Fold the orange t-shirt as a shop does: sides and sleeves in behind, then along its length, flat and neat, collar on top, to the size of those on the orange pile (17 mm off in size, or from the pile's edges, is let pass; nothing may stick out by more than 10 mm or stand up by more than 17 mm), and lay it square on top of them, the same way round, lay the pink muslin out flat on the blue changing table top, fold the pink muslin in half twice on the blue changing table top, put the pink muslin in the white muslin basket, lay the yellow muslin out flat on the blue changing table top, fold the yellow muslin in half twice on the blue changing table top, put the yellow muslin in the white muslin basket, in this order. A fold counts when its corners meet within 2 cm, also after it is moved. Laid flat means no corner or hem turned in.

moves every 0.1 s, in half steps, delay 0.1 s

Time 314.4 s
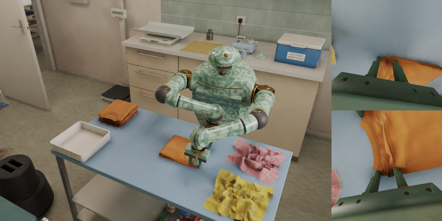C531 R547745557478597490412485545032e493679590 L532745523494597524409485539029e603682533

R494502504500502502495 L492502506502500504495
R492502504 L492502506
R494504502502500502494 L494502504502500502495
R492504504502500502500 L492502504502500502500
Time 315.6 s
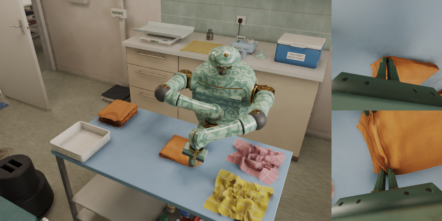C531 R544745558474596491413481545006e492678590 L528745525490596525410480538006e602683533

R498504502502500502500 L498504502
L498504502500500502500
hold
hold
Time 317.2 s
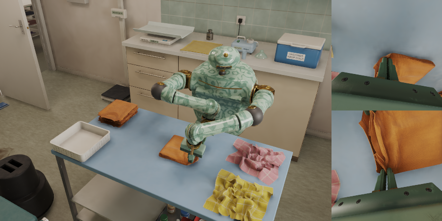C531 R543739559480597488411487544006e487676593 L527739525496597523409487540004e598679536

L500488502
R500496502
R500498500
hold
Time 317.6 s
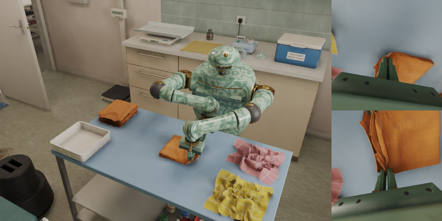C531 R543737559482598487411489544006e486675594 L527737525499598521409490541004e596677537

hold
hold
R502496502 L502496500
R502484502e502482506 L502484502e500486506
R502468502498500500500e506462514 L502466502e498472516
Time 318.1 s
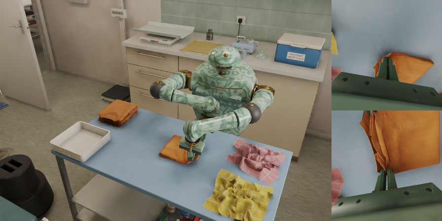C531 R543735559482598488411489544006e486673594 L527736525499598522409490540004e596676537

R502454504e508446520 L500450504498500502500e494460524
R502446506e510440522 L500444504e492454526
R500442502e510438520 L500442502e490452528
R500450500e508446518 L502450500e490458526
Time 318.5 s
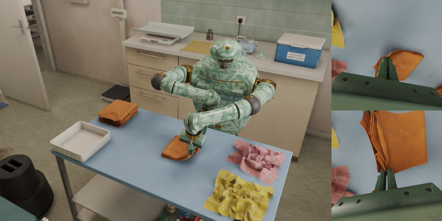C531 R543726559482597487411489544006e488664598 L527725526498598521409490540004e595669541

R500456500e508452516 L502458500e488462526
R500456502e510452516 L500456500e486464528
R500454502e510450516 L500456502e484464530
R502454500e510450516 L500456502e482464530
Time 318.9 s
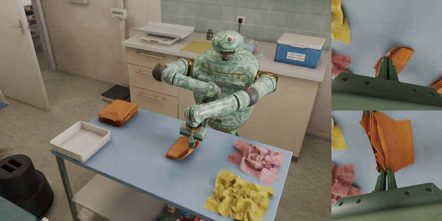C531 R543716559482597487411489544006e490653601 L527715526498598521409490540004e593660547

R502458500e510452514 L500458500e480468532
R500456500e510450514 L500456498e476470536
R500462500e508454514 L500462500e470478540
R500472500500500498500e508462510 L500474502e462490546
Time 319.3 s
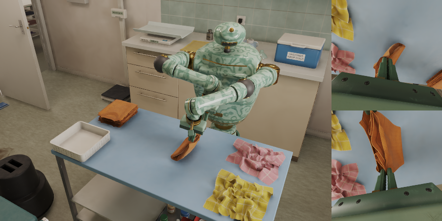C531 R543706559482597487411489544006e492642605 L527706525498598521409490540004e588653554

Re504480506 L500490502e466504534
Le482508518
Re502500498 L500502498500500498500e494506502
Le496500498
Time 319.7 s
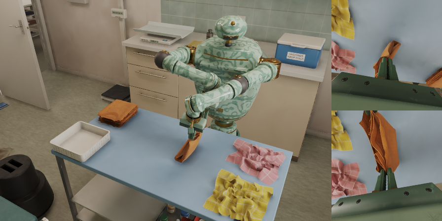C531 R543704559483598487411490544006e493637606 L527704526498598522409489540004e583652561

L500496500500500500500
R500494502500500500500
hold
hold
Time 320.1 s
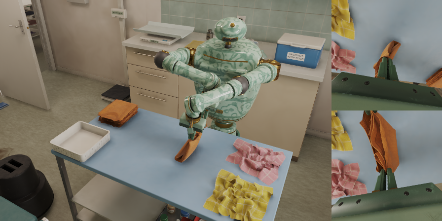C531 R543704559483598487411490544006e493637606 L527704525499598522409490541004e583652560

hold
hold
hold
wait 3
R500486508498496498500 L502486506498498498500
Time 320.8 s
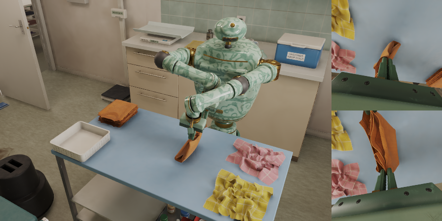C531 R542704559483598487411490544006e493637606 L527704525499598522409490540004e583652560

R498474514498494494500 L502472512498498496500
R496464518498492492500 L502464516498496494500
R494464520496492494500 L502464518498496492500
R496462520496492494500 L504464518496494492500
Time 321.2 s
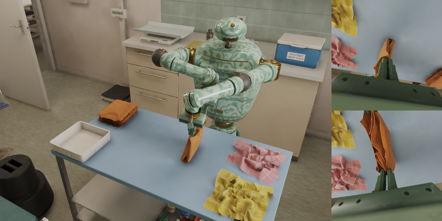C531 R542699562487598485409494540006e489635609 L527699527501598520408493538004e585648559

R498464522498490494500 L508464518498492494500
R500466522500488496500 L516464516500490496500
R500470522500484498500 L520468518500486498500
R500470524500482498500 L524470518500482498500
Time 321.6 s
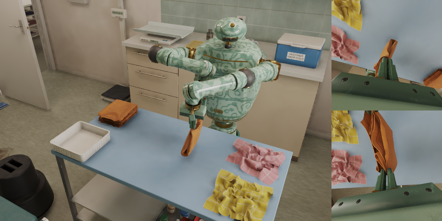C531 R541692566492598483406498533006e485632613 L529692531504598519405498532004e588642557

R500470524500478498500 L526470518500478498500
R498470526500474498500 L530470518500474498500
R496472526500470500500 L534472520502472498500
R496474526500468500500 L536474522502470498500e556472482
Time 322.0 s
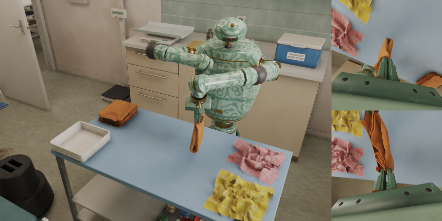C531 R541686571496598481401499516006e481629618 L535686534502598519401499516004e600635552

R496476524500466500500 L538474522502466498500
R494476526500464500500 L540476526500464498500
R492480524502464500500 L542480528502464500500
R494482522502464500500 L542482528502464500500
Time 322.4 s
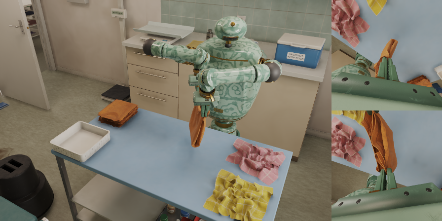C531 R539681576501598481400499490006e477626623 L543681539498598519400499491004e612630548

R496486520500464500500 L542486528502464498500
R498488520500466500500 L540488530500466498500
R498490518500466498500 L538490532500466498500
R500492518500468500500 L538492532502468498500
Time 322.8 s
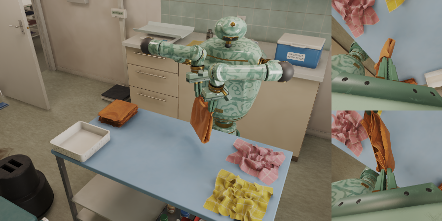C531 R538678580506598482406500465006e473626628 L551678546493598517406499466003e626628545

R500494516500468500500 L538492532502468500500
R502492514500468500500 L538492534502468500500
R502492512500470500500 L536492534502470500500
R504494512500470500500 L534494534500470498500
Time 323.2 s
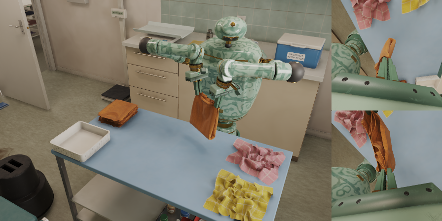C531 R539676584511598484419500442006e471626631 L560677553488598516418499442003e639628544

R504496510500472500500 L532494532500470498500
R506496508500472500500 L532496532502472498500
R506496508500474500500 L532496532502474500500
R506496508500474500500 L528496530500476500500
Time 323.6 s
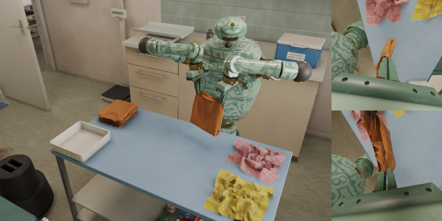C531 R540676585514598487432500426006e470627631 L567676560485598513432499427003e647628544

R506496506500476500500 L526498528500476498500
R506498506500478500500 L524498528502478498500
R508498504500482500500 L520498526502480500500
R508498504500484500500 L518498522500484500500
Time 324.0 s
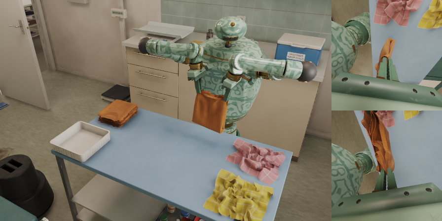C531 R541675586516598490445500417006e471627630 L572676566483598511445500417003e651629545

R506498504500486500500 L516500518500486500500
R502500502500490500500 L510500512
hold
hold
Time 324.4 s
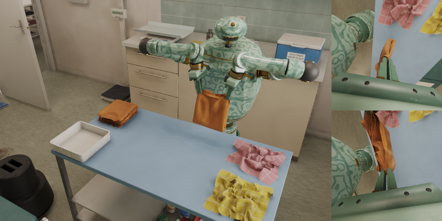C531 R542675587517598491451500413006e471627630 L574676568483598510450500413003e653629546

L500498500500498500500
R502498502
hold
hold
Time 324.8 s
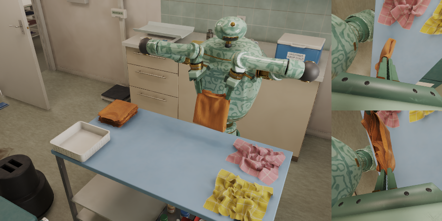C531 R542675587517598491451500413006e471627630 L574676568483598510451500413003e653629546

hold
hold
hold
hold
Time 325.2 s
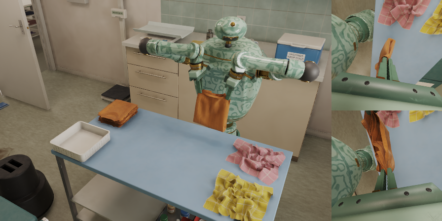C531 R542675587517598491451500413006e471627630 L574676568483598510451500413003e653629546

hold
hold
hold
hold
B500497500
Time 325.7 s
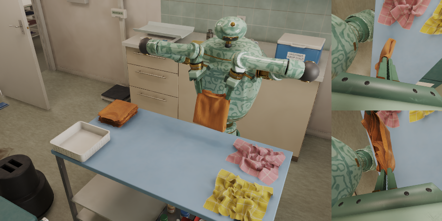C531 R542675587517598491451500413006e471627630 L574676568483598510451500413003e653629546

B499493501
B498487501
B498482501
B497477502
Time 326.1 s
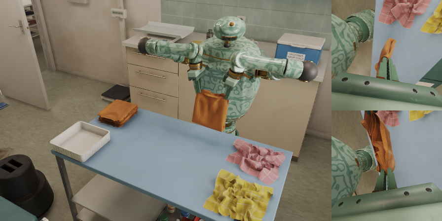C531 R540675588516598491451500413006e469627631 L572676570482598510451500413003e651629547

B497473502
B496469502
B496463503
B495459503
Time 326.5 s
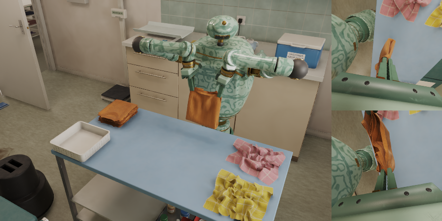C531 R531675594516598491451500413006e460627637 L563676576482598510451500413003e642629554

B495456503
B494453504
B494449504
B494447504
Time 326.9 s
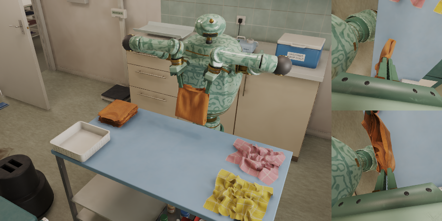C531 R516675604517598491452500412006e444627646 L548676586482598509452500412003e628629565

B494444504
B493442505
B493441505
B493439505
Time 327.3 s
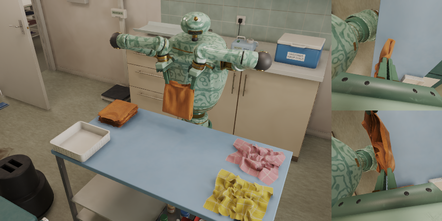C531 R496675616517598491453500411006e425627657 L529676599482598509453500412003e609629579

B493439504
B493439504
B493438505
B493439505
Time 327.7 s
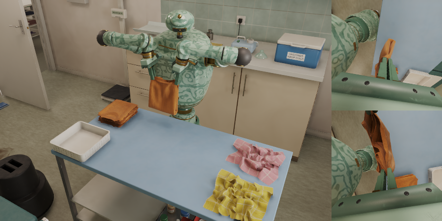C531 R475675629517598492455500411006e403627670 L508676612482598509454500411003e588629593

B492440504
B493442504
B493443504
B494445505
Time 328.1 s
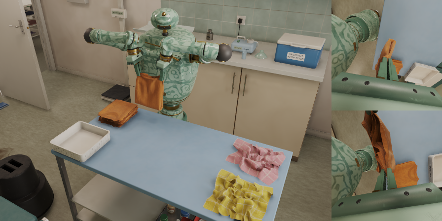C531 R454675643517598492456500410006e381627682 L487675626482598509456500410003e568629608

B494448504
B494450504
B494454503
B495457503
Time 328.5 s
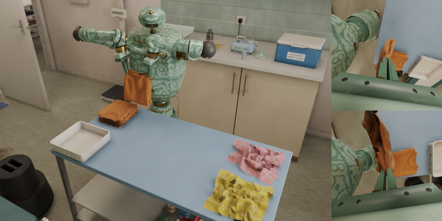C531 R435675653517598492457500410006e362627692 L469676637482598508457500410003e550629620

B496462503
B496466503
B496470502
B497474502
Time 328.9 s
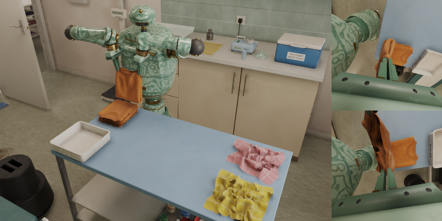C531 R421675661517598492458500409006e348627699 L455676646482598508458500409003e536629629

B498480502
B498485501
B499490501
B499494500
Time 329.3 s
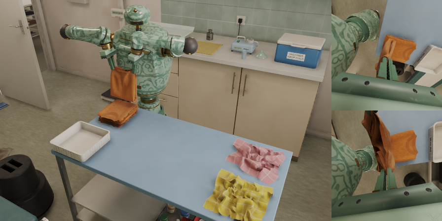C531 R413675666517598492458500409006e339627703 L447676650482598508458500409003e528629635

hold
hold
hold
hold
